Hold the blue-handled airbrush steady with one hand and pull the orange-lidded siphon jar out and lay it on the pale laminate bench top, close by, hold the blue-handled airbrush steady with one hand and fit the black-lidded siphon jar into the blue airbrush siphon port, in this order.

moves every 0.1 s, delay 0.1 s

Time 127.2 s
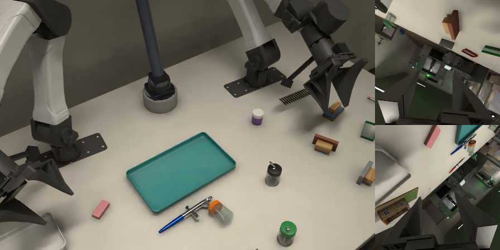C545 R442659350575555463567440544075 L590657417534546418584524548075

hold
R501502499503504501500 L499500500501499501500
R504505498507509503496 L496501501502498504500
R511508498512515505500 L492502499504498506500
R519510499516520507497 L487502496504498508500
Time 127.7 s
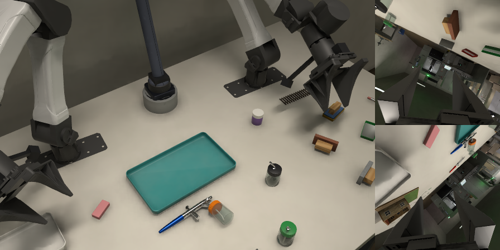C545 R442659350574556463567439542071 L589657417533547418584524548075

R526512501519524508500 L482500491505499509500
R529514501522527508497 L479496486504500510497
R530513498522530508500 L477493482504501510500
R532512495523530508497 L474493480504501511500
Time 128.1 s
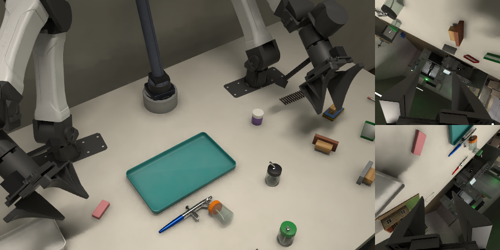C545 R450661352566566464575438525065 L585658415529552419583528548072

R532511496523530509500 L473493479504502511500
R531512500524530509497 L471493480505502511497
R530513504525529510500 L471493480505502512500
R530513506525529510497 L471493480505502512500
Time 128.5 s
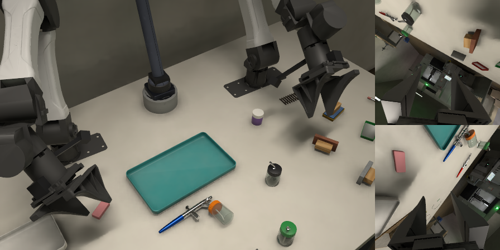C545 R459664354556577468581441500059 L577656409521556420583534545069

R531512505524528510500 L470492479505502512500
R532509505523527510497 L470493479505502512500
R533509505523527510500 L468493478505502512500
R533509505523527510497 L466494478505503513496
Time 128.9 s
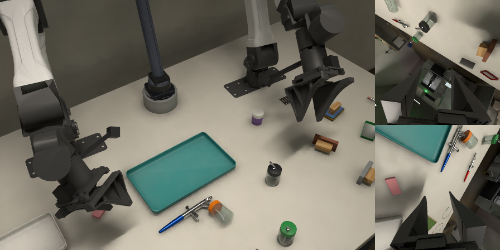C545 R468668357544586476583450474053 L569655403512561421581539543069

R533509506523526510500 L465494478505504513500
R533509507523526510497 L466493478505504513500
R534509508523525510500 L467493478505503513500
R536510509523525510497 L467493477505504513500
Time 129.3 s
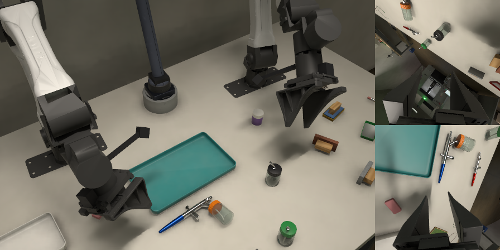C545 R477670359534593487580464452047 L561654398503564423579545541065

R539509510524524509500 L466492477505504513500
R541508511525524509497 L466492477505504513497
R542507510524522508500 L468491479504504512500
R541508509523521508500 L471491482504504510500
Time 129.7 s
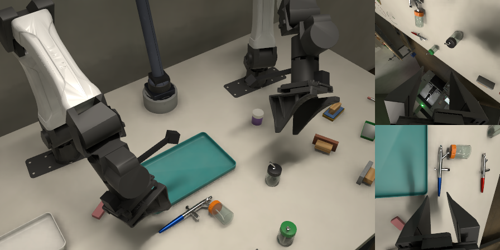C545 R487673362526596500572481434041 L553652391495567426576551540062

R537507509520518506500 L476492485503503508500
R531507508517514505500 L481494489503503507500
R522504507513511504500 L486496492
L490497495
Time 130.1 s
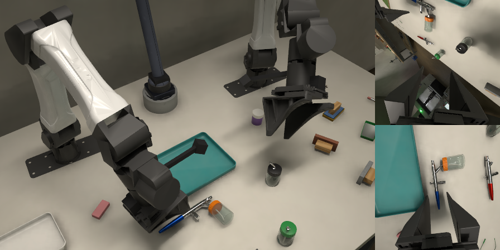C545 R497675363522597512563496422041 L548650387489568427574554539062

hold
hold
L494497498
hold
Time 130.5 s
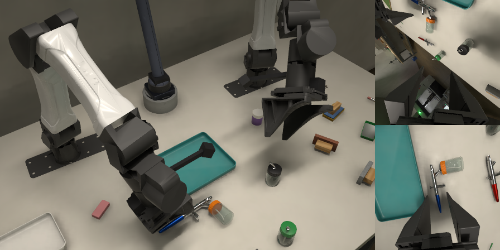C545 R498675363520597515559500419041 L547650387488568428574555539062

hold
R502503499502500501500
R497510495502500504497
R495519493502500505500
R495526491503500506497
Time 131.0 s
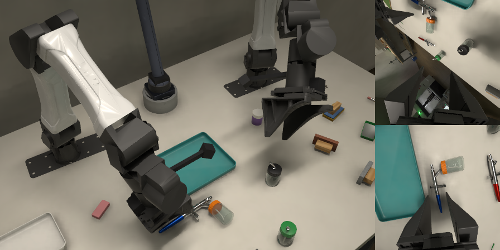C545 R498676363519597516559502419038 L547650387488568428574555540062

R494531494503499506500
R492533497503499506500
R492530499502500505500
R493525500
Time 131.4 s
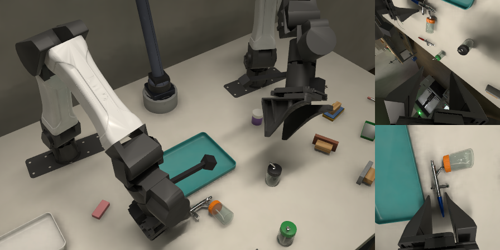C545 R497683363514597520558508419035 L547650387488568428574555539062

R493520501501500503500
R493516501
hold
R496510499500500502465
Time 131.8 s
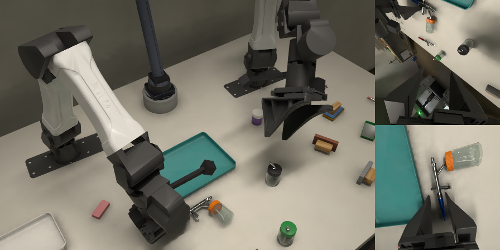C545 R496686363513597521558510419035 L547650387488568428574555539062

hold
hold
hold
hold
hold
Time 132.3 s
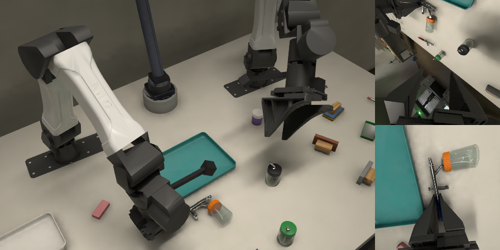C545 R496686363514597520558509419010 L547650387488568428574555539062

R498495501503500499500 L491496489499499503500
R502481502505501496500 L485496480498498504500
R503470504508501494500 L472498471498498506500
R504459506511502492500 L460500462498500507500
R507448506513504489500 L451501457499501508500
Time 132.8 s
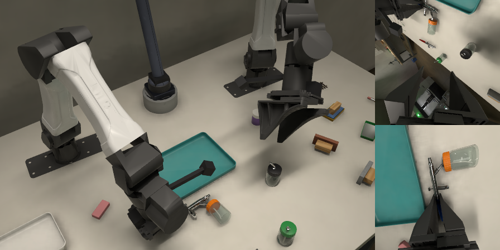C545 R495685364513596523558512419010 L544651385485569429572556540062

R508441506515505487500 L446502454499501509500
R508438505515507485500 L445502453499502509500
R508439504515507485500 L446502454499502509500
R508446503513506486500 L452501460499503508500
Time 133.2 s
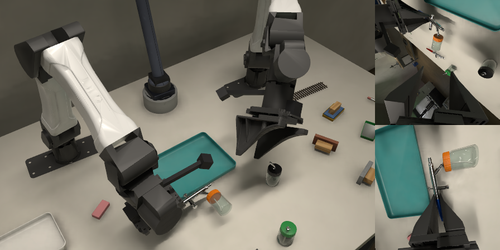C545 R496675364520592532555517418010 L530653375478569431570560538062

R508454503510505488500 L460500467499503508500
R507463503 L471498476
L480496483
R506476501
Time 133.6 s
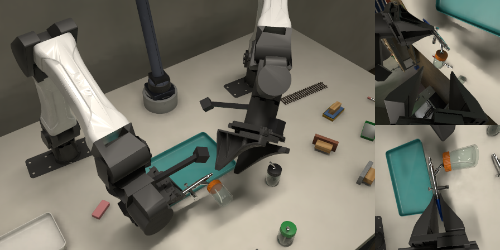C545 R497668365527588540552521417010 L520655368473569433568563537062

L490495491498501503500
L492495492
R506481497499501493500
L494498492498501502497
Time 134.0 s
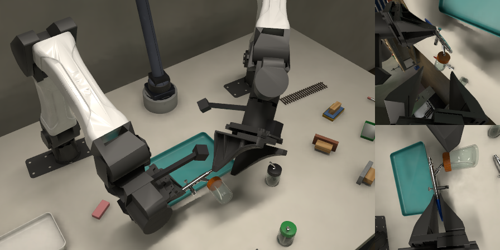C545 R497667366527587541552523418010 L519655367472568432567564537062

L497507491496500499500
L499517490494500495496
L497528491494500494500
L494538493495501493495
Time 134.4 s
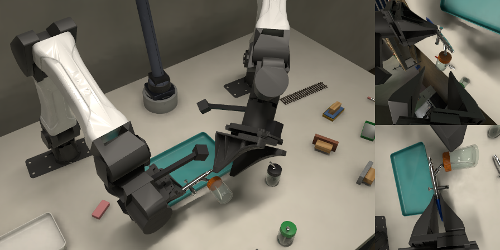C545 R497667366527587541552523418010 L519654366472566430567565535055

L491538490497500494500
L488528482497500496500
L489517478496499498500
L492509478496499499500
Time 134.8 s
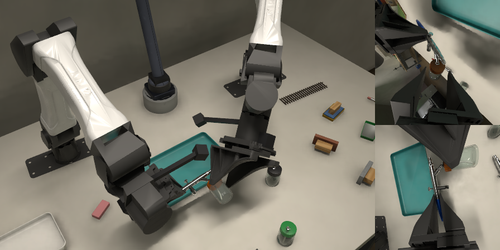C545 R497666366527587541552523418010 L517663364475567430570563535050

hold
L496497484496499500497
L496494487496499500497
L496495489496499500460
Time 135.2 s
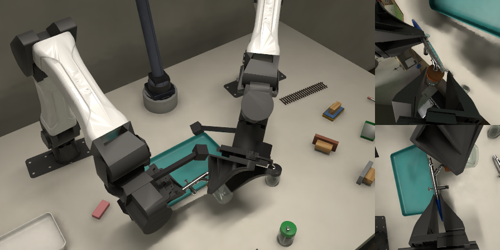C545 R497666366528587541552523418010 L516666362476566429570562534047

L496497491497499500460
L497498492498499500490
R506483497 L497498492498500500490
L497498492498500500490
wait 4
R500491502500500498500 L509492488495496498500
R495498506502498502500 L520487484493493496500
R491501509503498504500 L528484480492490494500
R487503511504497506500 L533483477493488492500
R485503512504497507500 L537483475496485489500
R483503513504496507500 L541483474501483487500
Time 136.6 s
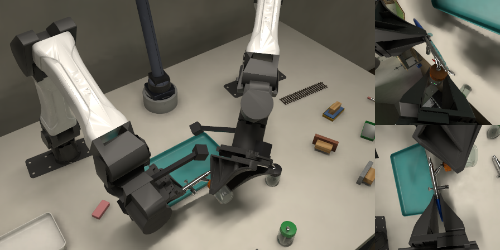C545 R497666366527587541552523418010 L517665361477566428570562534032

R481504515505496508500 L543485474505482485500
R479505516505496510500 L544488475508481484500
R476504518506495511500 L544490476509481483500
L544490478509481483500
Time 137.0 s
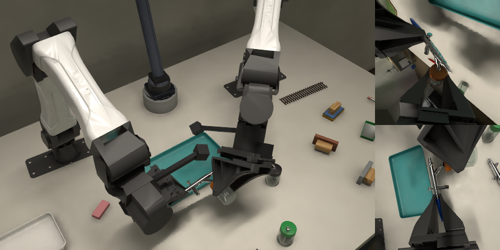C545 R498666365530587540552521417010 L519664360483574435572554542032

L542490479505482484500
R473504521 L541490479501483486500
hold
hold
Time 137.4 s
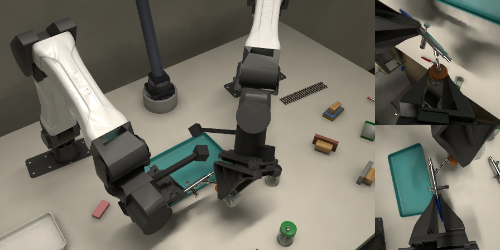C545 R496667366526587541552523418010 L523664358495581441574543552032

R496499505502499500500 L518508495500498492500
R511497494499502493500 L508524506504508490500
R517495488497503491500 L510537513507514486500
R520492485496504490500 L515549518509519480500
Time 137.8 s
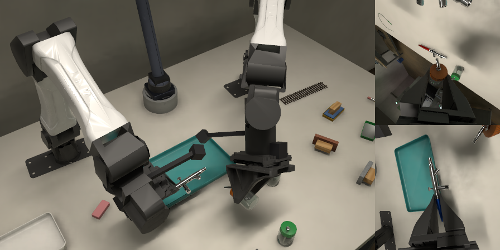C545 R493667368522587544552528420010 L529662356503579439574540554032

R518488487497505491500 L520558522510520477500
R515485490497504491500 L522560521510520475500
R513484491 L519555518508518476500
L514549514506517479500
